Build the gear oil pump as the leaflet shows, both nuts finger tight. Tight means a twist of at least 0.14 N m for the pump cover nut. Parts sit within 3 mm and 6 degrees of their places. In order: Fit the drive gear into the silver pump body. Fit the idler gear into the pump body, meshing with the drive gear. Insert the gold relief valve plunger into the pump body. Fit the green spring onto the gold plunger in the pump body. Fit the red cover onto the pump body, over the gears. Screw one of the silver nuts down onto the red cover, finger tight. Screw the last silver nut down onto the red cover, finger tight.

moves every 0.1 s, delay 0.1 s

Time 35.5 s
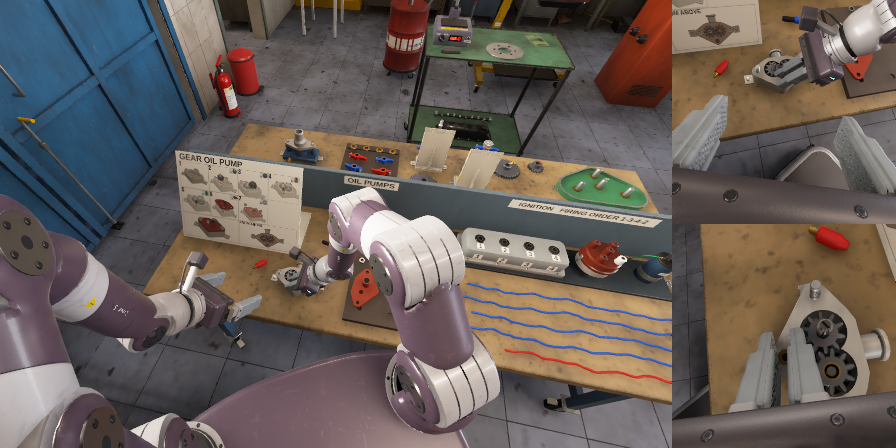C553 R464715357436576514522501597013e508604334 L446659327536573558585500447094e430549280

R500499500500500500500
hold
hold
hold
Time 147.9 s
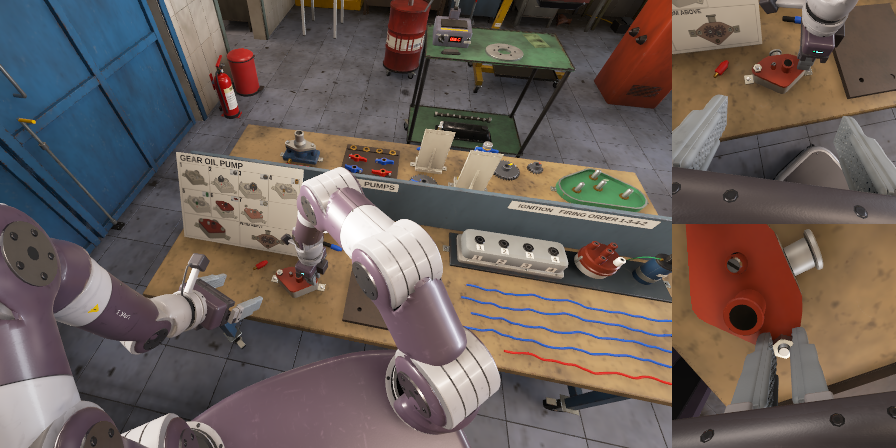C553 R482717362500600499545500589017e497596337 L446661326536573558585500447094e431551278

R501499499500500500500
hold
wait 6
R501499499500500500518
hold
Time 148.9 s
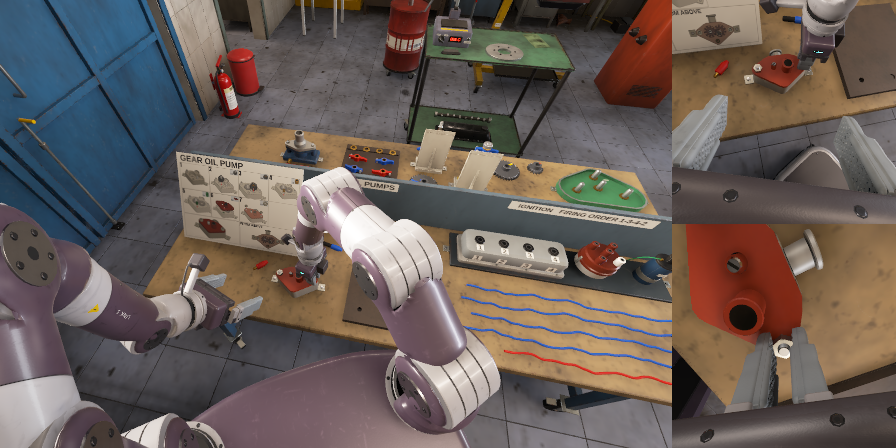C553 R482717362500600499545500589017e497596337 L446661326536573558585500447094e431551278

hold
R500495500
R500488499
R501478499
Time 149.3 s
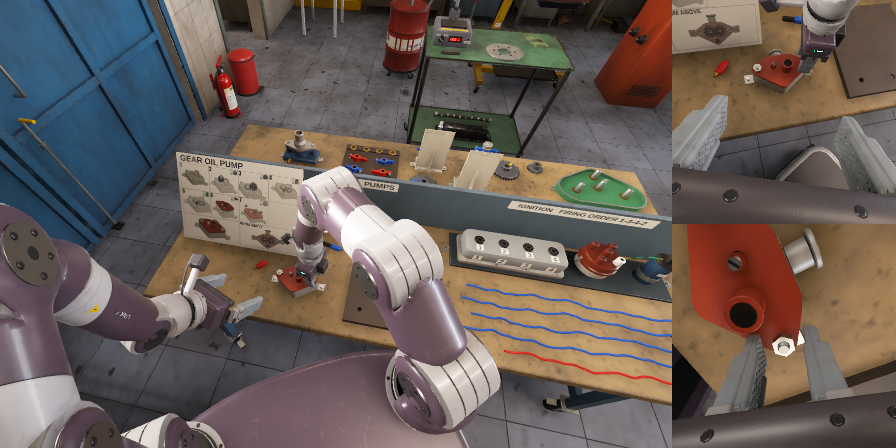C553 R482716362500600499545500589034e497596337 L446661326536573558585500447094e431551278

R501470498
R501474499
R501486499
hold
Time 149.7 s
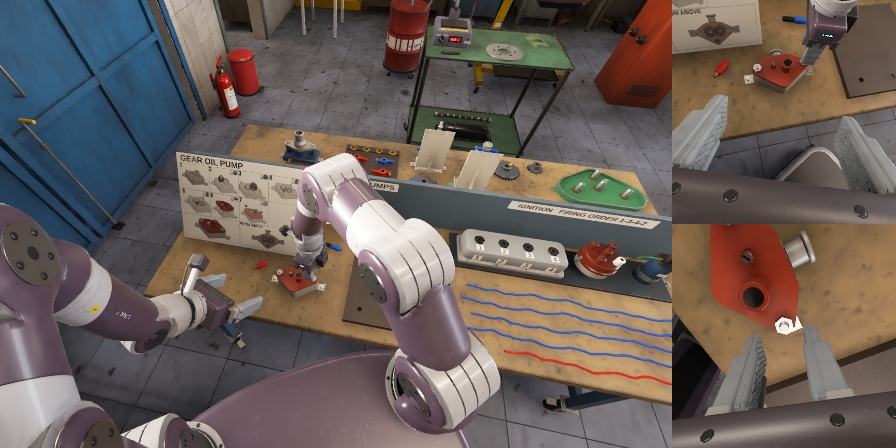C553 R482706362500600500545500589034e498587335 L446661327536573558585500447094e431551279

hold
hold
hold
R501485498500500500540
